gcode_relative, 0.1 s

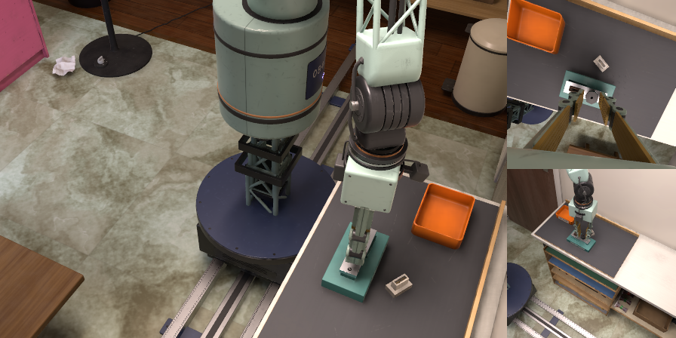R 423 -513 97, 0 -1 -100, 17 -99 1, 41. Base. Camera 546 -1182 976, -31 62 -72, 90 44 -1

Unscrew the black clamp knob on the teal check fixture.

G91 G1 X-0.1 Y0.0 Z-0.5 A0.0 B0.0 C-8.5 S40.6
